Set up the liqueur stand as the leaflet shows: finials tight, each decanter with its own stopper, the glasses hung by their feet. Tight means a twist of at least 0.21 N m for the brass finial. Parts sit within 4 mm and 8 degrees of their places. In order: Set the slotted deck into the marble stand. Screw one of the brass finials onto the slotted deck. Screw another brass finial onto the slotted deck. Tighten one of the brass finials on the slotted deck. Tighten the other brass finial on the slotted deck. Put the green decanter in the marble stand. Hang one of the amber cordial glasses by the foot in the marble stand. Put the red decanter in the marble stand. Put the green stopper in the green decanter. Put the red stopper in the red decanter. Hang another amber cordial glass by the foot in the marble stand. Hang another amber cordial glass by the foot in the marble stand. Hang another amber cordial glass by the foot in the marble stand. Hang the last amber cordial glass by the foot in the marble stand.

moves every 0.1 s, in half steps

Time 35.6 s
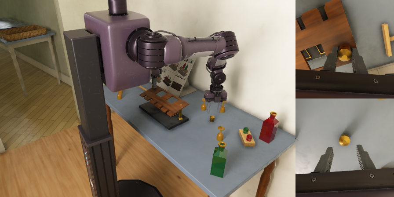C529 R586676527500600500600500503047e569563469 L505659580500600499483501599027e447559612

R496520502
R499508498502500499500
hold
hold
R499500498
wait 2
R499500498
hold
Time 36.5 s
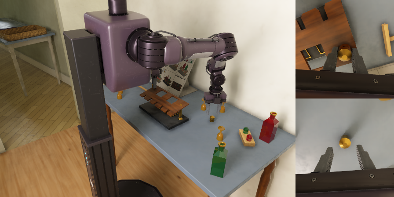C529 R586678528500600500600500504047e569564470 L505659580500600499483501599027e447559612

hold
R502522504e493524509
R500544506e487546516
R498548505e485544517
R500538500499500498500e486530514
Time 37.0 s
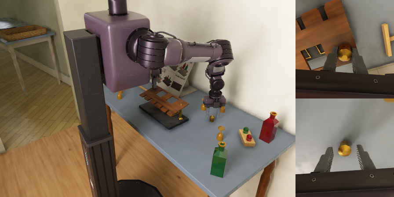C529 R586685529500600500600500504047e567571472 L505659580500600499483501599027e447559612

R499522498
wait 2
R499500498500500500460
R499502498500500500460
R499502498500500500460
hold
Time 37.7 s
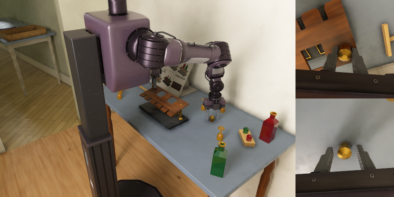C529 R586688529500600499600500504040e566574473 L505659580500600499483501599027e447559612

hold
R499500498500500500467
hold
hold
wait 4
R494482500500496500500
